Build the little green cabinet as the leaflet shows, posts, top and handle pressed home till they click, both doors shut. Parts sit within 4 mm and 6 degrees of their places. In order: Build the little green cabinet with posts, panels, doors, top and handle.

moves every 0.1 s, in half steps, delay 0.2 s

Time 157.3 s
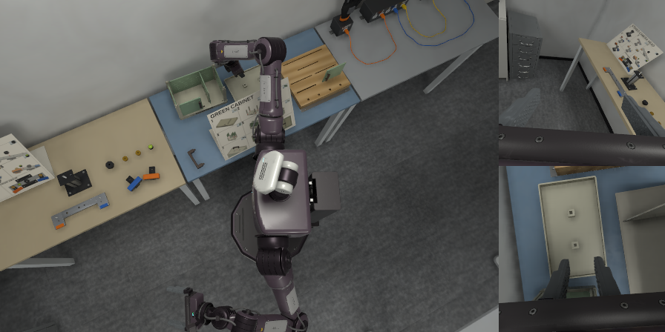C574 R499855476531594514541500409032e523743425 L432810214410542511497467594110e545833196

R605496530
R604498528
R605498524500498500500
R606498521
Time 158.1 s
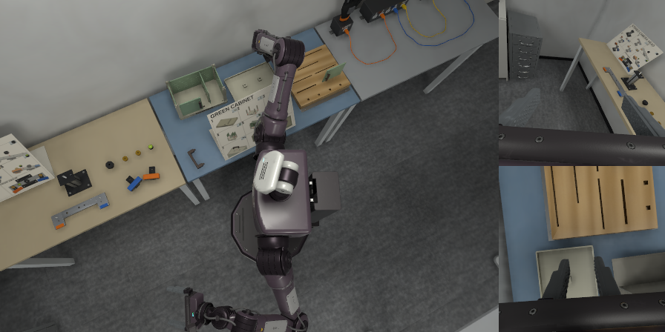C574 R544855488531594514543500410032e538740420 L432810214410542511497467594110e545833196

R609498508
R609498508
R607498509
R607498509
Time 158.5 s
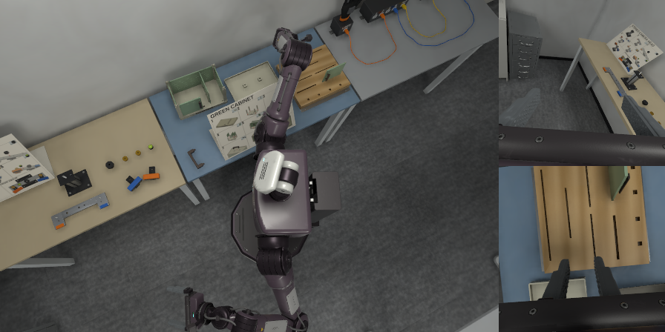C574 R571855491531594515543500410032e544742420 L432810214410542511497467594110e545833196

R607498509501498498500
R607498509
R607498509
R605500509
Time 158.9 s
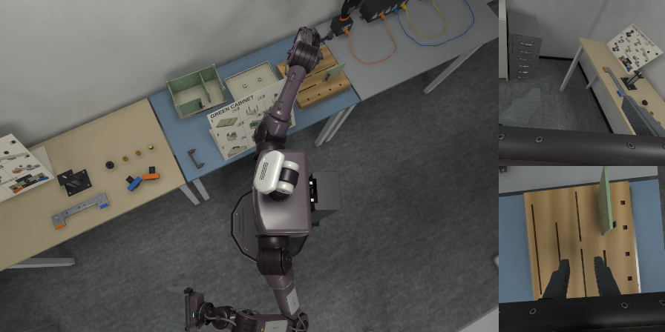C574 R592855493531594516544500410032e550747421 L432810214410542511497467594110e545833196

R600506508
R593514506
R574532505
R551550504e540568503
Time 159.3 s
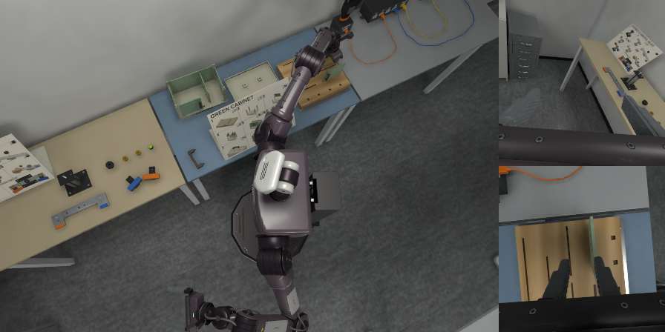C574 R614856495531594515544500410032e558757423 L432809214410542511497467594110e545833196

R525560501e539566499
R508560498e529558498
R499548498e518546499
R498532499e510532499
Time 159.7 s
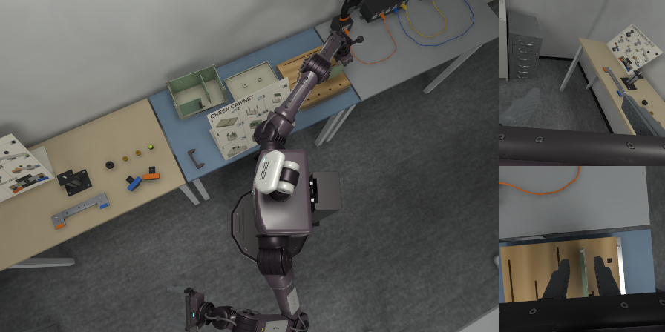C574 R624869496531594516544500410032e566772423 L433809214410541511497467594110e545833196

R498514499e504516501
hold
hold
hold
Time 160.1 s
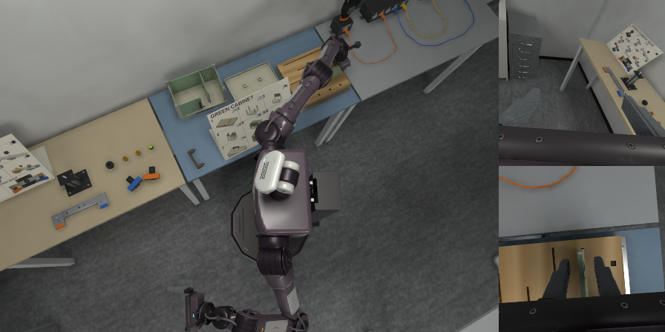C574 R624874496531594516544500410032e567776423 L433809214410541511497467594110e545833196

R499498498500498500500
hold
R499498498500500500468
hold
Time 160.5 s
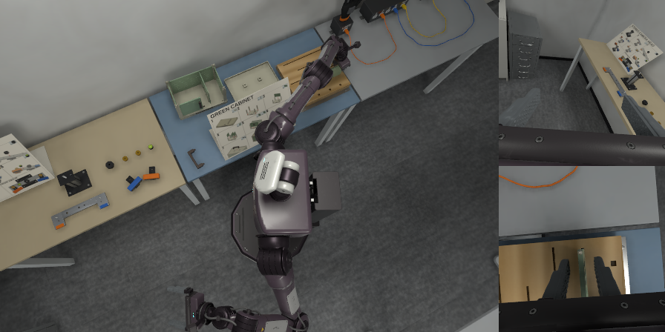C574 R624874496531594516545500411032e567776423 L433809214410541511497467594110e545833196

hold
hold
hold
hold
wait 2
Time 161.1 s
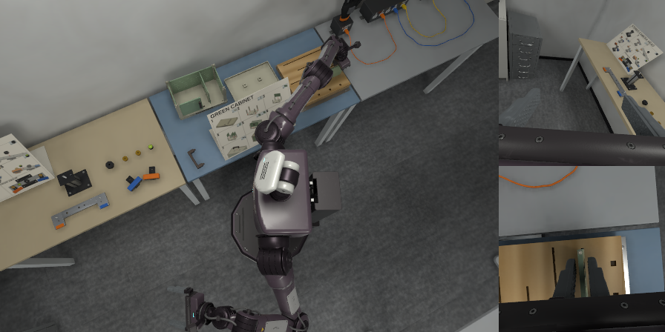C574 R624874496531594516545500411006e567776423 L433809214410541511497467594110e545833196

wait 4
R497498497
hold
hold
hold
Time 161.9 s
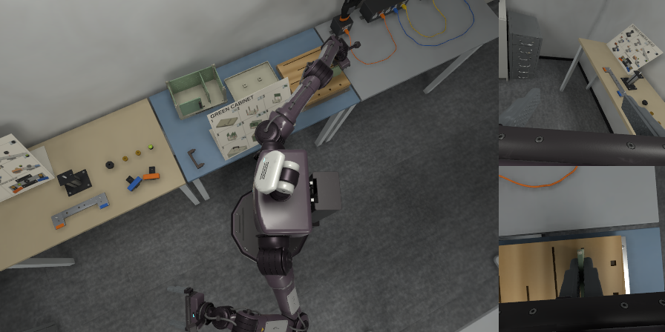C574 R624874496532594516545500411005e567776423 L433809214410541511497467594110e545833196

R498474499
R498448499e505470488
R493434498
R484432496
R456444492
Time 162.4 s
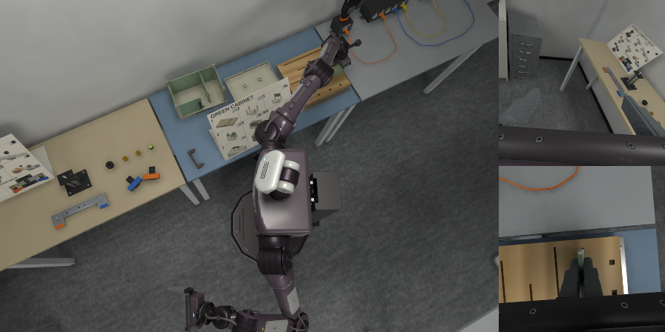C574 R623867496532594516545500410005e568770421 L433809215410541511497467594110e545833196

R424462489
R402480485
R395492483
R392498486
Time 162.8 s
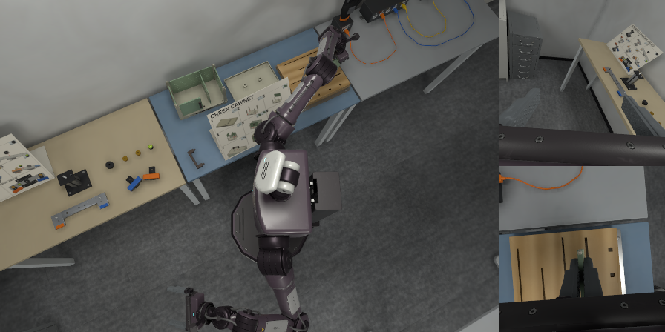C574 R611856494532593516545500411005e566757417 L433809214410541511497467594110e545833196

R394500485
R393502483
R393502483
R394502481
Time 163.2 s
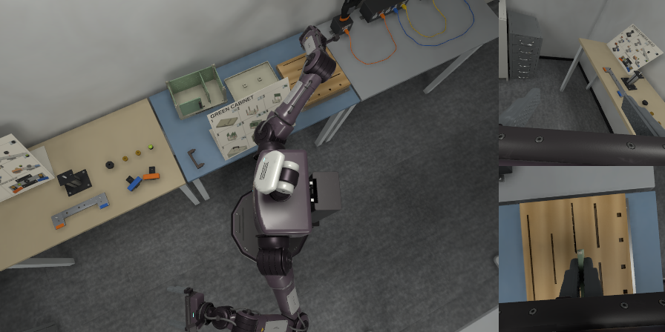C574 R588856491532593516545500411005e562750416 L432810214410542511497467594110e545833196

R393502477
R395502474
R396504472
R397504469
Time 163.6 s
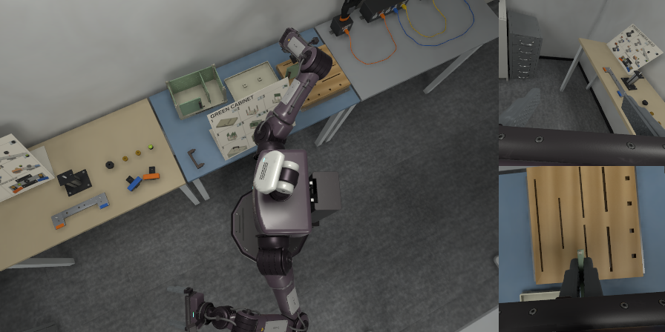C574 R564857487532593516545500411005e557747417 L432810214410542511497467594110e545833196

R397504468
R398506465
R401506462
R401506460
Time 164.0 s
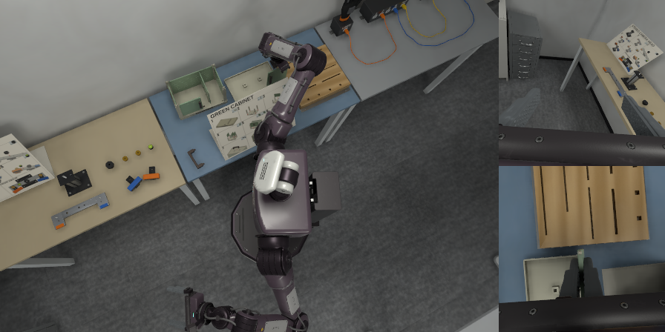C574 R541858480532593516545500411005e552748421 L432810214410542511497467594110e545833196

R401506460500502500500
R401506460
R401506460e445512526
R401506460e428498519
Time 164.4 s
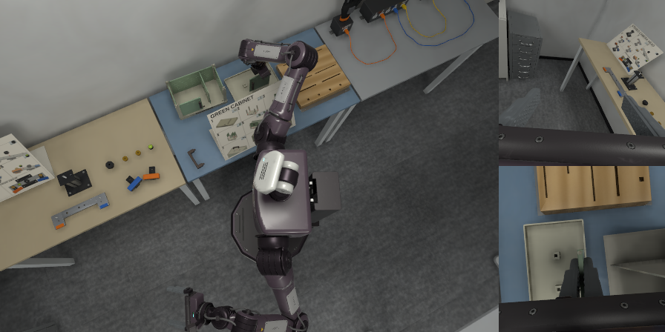C574 R519859471532593516544500410005e544752427 L432810214410542511497467594110e545833196

R402506458e426504517
R402506458e428510517
R402506458e422510512
R403506460e416508506
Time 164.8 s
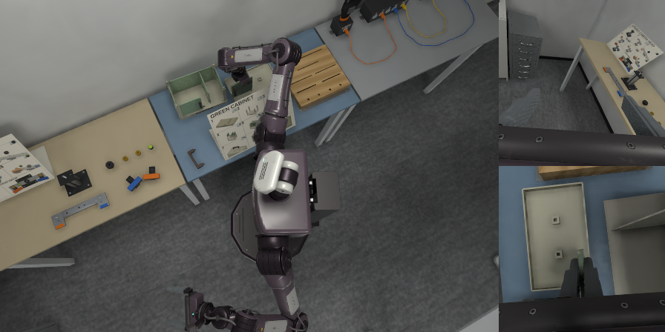C574 R497861463532593516544500410005e528753431 L432810214410542511497467594110e544833195

R405504461e414504498
R415504466e418498491
R429504471e430500487
R450502477e454502491
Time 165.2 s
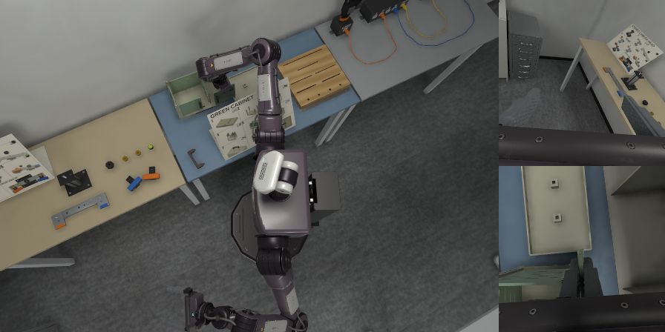C574 R476862454532593516544500410005e510754430 L432810214410542511497467594110e545833196

R469500486e466498489
R488498493e481494491
R497498497
hold
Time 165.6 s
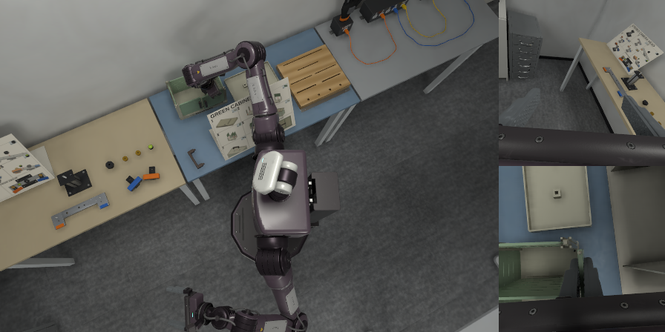C574 R465863450532593516544500410005e502754428 L432810214410542511497467594110e545833196

hold
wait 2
R504498501
R506498500
hold
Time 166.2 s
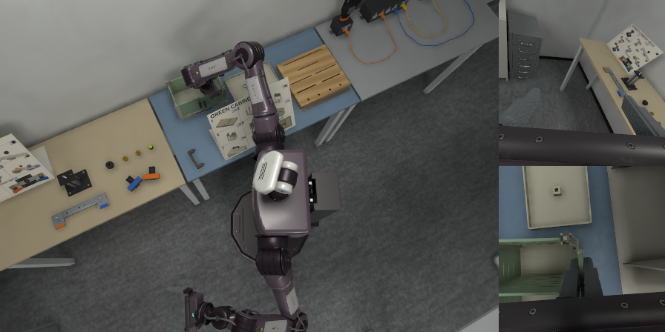C574 R465863450532593516544500410005e502754428 L432810214410542511497467594110e545833196

hold
hold
R496500514
R491502528
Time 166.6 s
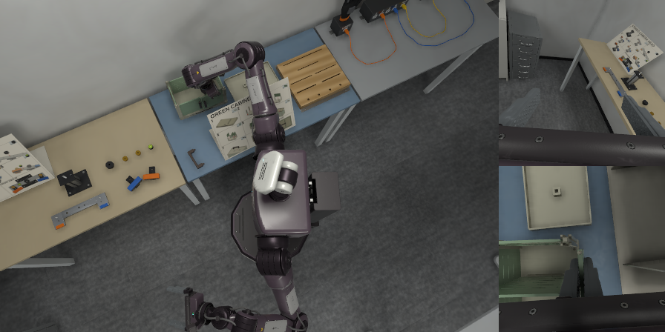C574 R466863450532593516544500410005e502754428 L432810214410542511497467594110e545833196

R495510526
R498516515
R502518506
R502516501
